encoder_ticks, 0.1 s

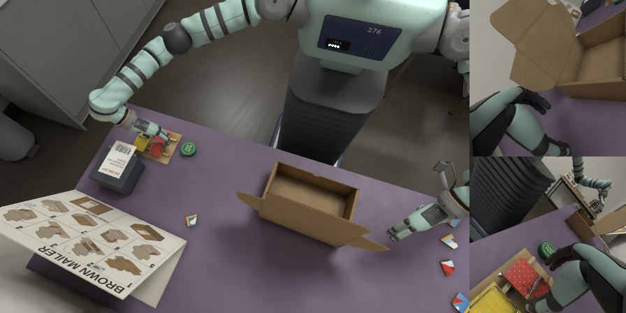R joints 44 68 -24 50 150 -124 -65, 469 -507 50, 0 0 -100, -6 100 0, 59, tips 13 4 105, 18 75 105, 4 75 105. L joints 39 57 -15 111 91 -84 28, 526 237 129, 7 -5 -100, -79 60 -8, 59, tips 12 -3 104, 18 -75 105, 4 -75 105. Torso joints 212. Base. Camera 768 -76 850, -36 -19 -91, -34 94 -6
2549,2826,1777,2612,3753,636,1310,59,13,4,105,18,75,105,4,75,105,2486,2700,1875,3316,3082,1087,2361,59,12,-3,104,18,-75,105,4,-75,105,212,0,0,2048

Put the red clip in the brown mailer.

2550,2822,1777,2607,3748,638,1306,59,13,4,104,18,75,105,3,75,105,2486,2700,1875,3316,3082,1087,2361,59,12,-4,104,18,-74,105,4,-74,105,212,0,0,2048
